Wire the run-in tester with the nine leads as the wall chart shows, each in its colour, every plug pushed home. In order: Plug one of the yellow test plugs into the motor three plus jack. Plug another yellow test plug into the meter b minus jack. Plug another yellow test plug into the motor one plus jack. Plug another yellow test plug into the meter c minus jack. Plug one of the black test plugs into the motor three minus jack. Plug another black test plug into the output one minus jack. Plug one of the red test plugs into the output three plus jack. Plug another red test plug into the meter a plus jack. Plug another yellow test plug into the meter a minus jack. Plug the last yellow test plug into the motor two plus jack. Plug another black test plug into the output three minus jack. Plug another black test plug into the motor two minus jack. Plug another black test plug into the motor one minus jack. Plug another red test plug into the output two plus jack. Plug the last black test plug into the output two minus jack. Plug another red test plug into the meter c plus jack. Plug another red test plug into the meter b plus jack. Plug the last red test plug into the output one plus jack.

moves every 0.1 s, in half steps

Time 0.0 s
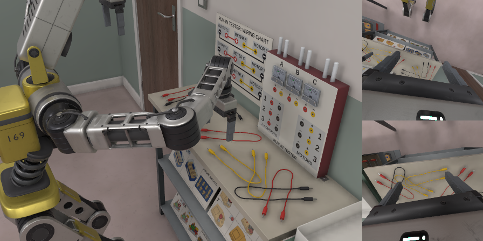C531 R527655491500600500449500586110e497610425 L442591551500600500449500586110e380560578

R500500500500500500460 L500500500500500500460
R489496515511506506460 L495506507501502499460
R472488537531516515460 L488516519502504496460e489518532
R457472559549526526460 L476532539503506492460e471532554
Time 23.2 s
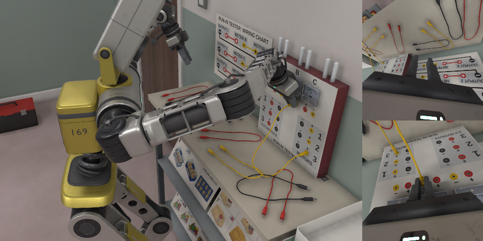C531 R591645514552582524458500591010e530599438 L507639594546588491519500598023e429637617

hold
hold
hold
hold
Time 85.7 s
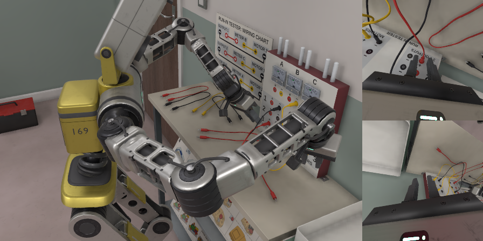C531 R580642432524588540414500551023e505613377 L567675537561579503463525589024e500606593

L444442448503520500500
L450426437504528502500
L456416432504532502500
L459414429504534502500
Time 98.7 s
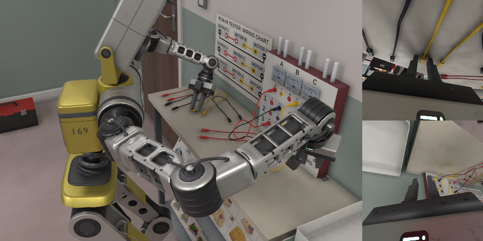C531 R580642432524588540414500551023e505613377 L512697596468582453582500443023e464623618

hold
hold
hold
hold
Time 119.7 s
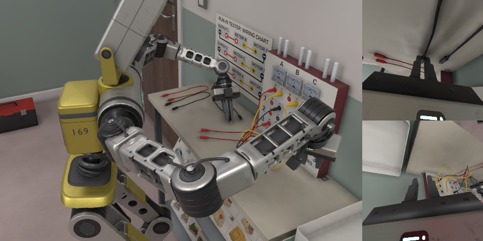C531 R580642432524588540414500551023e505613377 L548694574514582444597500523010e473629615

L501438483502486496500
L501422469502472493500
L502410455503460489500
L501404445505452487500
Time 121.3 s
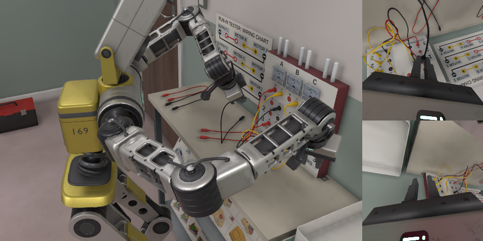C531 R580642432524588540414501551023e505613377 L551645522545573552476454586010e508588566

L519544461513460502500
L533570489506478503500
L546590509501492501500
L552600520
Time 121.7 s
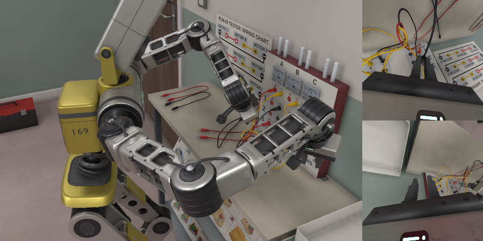C531 R580642432524588540414501551023e505613377 L559661521534571562464450578010e515597551

L553602522e520558495
L552592520e516552494
L550578522
L549552523
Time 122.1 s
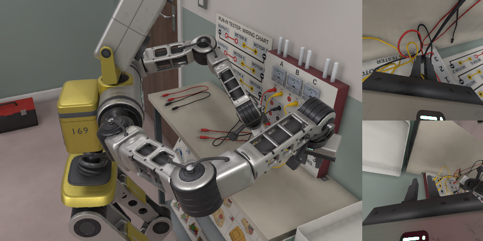C531 R580642432524588540414501551023e505612377 L570680526534571562464449578010e519609549

L547526522
L545510519
L538504517
L529500514
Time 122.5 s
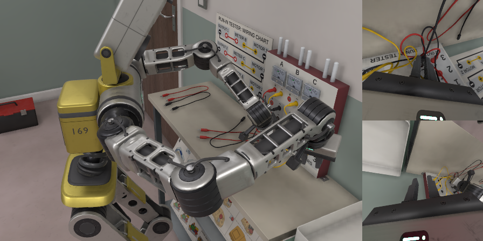C531 R580642432524588540414500551023e505612377 L579682530535571561464450579010e520614549

L521500511
L514500506
L510500505
hold
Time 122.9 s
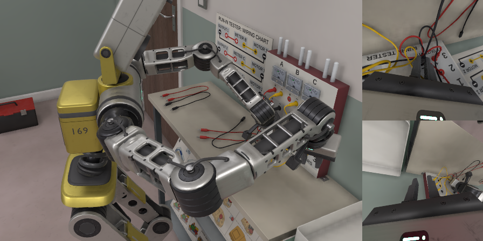C531 R580642432524588540414501551023e505612377 L581682531535571561464450579010e520615549

L507502502
hold
hold
hold
L510500505500502497500
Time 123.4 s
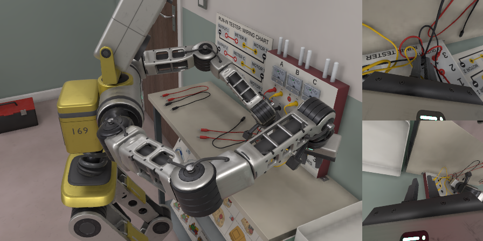C531 R580642432524588540414501551023e505612377 L582682531535571561464450579010e520615549

L518500511502504496500
L524500514502504496500
L526500514502502493500
L521500514
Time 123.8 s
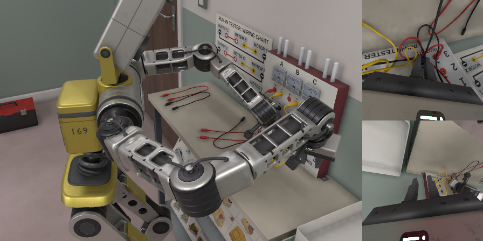C531 R580642432525588540414501551023e505612377 L583682532536570561464450579010e520615548

L519498512
hold
hold
L518498511502502496513
L515500511e499492499
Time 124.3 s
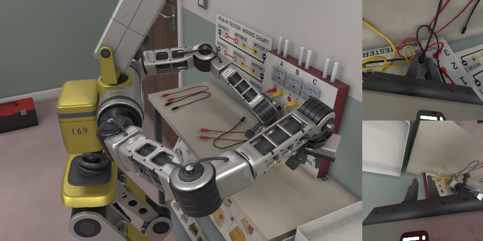C531 R580642432524588540414501551023e505612377 L584681533536570561464450579023e520615549

L503504503e500494497
L499504499500500500500
L489500491
L479494484
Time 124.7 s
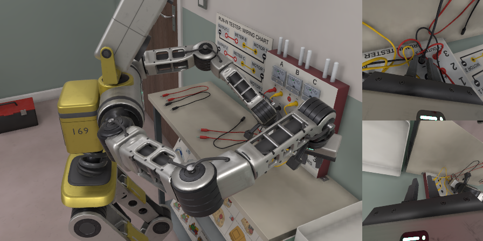C531 R580642432524588540414500551023e505613377 L583681531536570561464450579023e520614548

L470486476500500500500
L460480472
L449470468
L442458467
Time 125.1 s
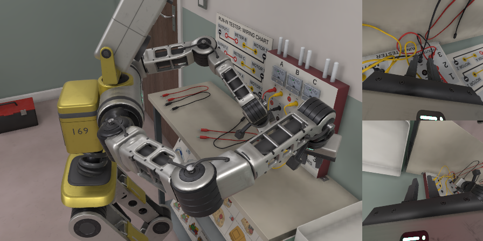C531 R580642432524588540414500551023e505613377 L573676525537570561464450579023e519610548

L440436468e487448501
L442416472e483438499
L446402477e479436503
L448400482499498501500e469422499
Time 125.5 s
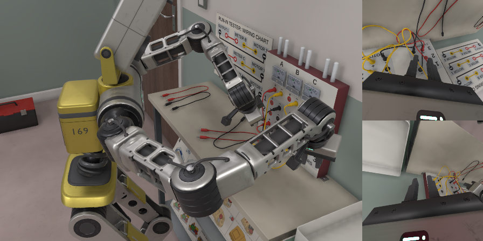C531 R580642432524588540414500551023e505613377 L561657519537570561464450579023e516598549

L453414502496492498500e463420510
L459434530489486494500e459428530
L469462567481476488500e460450569
L476484598478468482500e464476599
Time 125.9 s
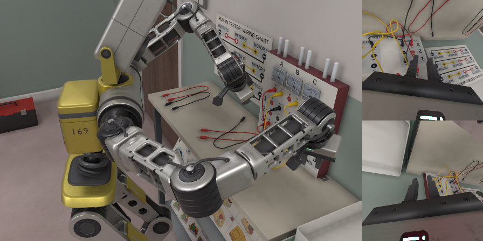C531 R580642432524588540414500551023e505613377 L552645528534574558450462578023e507582556

L480498614475464479500e462492612
L483504614477464478500e456500612
L492520606482468478500e462518598
L503540592485472481500e476538583
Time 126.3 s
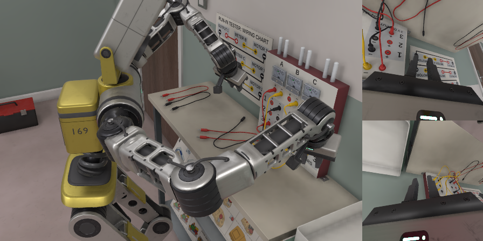C531 R580642432524588540414500551023e505613377 L549648553533577555427484567023e498583580

L520566574489480485500
L533586562495486488500
L537596555496488490500
L539598551495490491500
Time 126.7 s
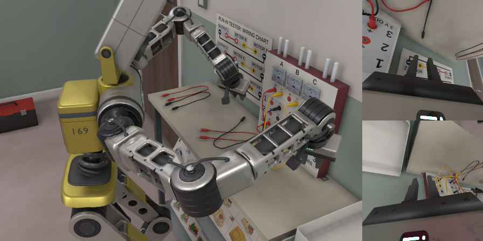C531 R580642432524588540414500551023e505613377 L556667566533577554419494558023e498595590

L539594548496490493500e516568518
L536586545498492491500e514566515
L528566534497494494500e507554513
L518542522499496496500
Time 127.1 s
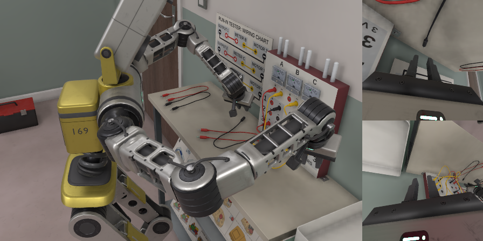C531 R580642432524588540414500551023e505613377 L563684575533577555415499553023e501609593

L510520510
hold
hold
hold
hold
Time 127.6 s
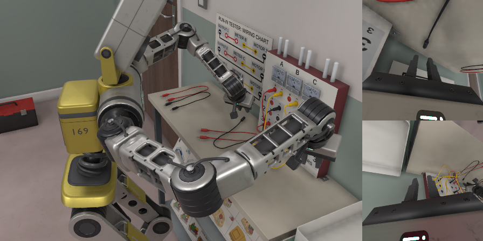C531 R580642432524588540414500551023e505613377 L563685576534576555415500553023e501611594

L500510497500502500500
L500520497
L500532500500504500500
L500538500
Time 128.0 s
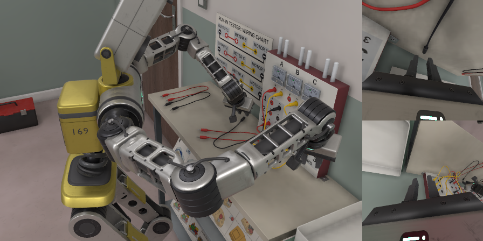C531 R580642432524588540414500551023e505613377 L563690576535576554416500555023e502613593

L499536501500502500500e503532503
L500528500e500530506
L500520500
L500514500
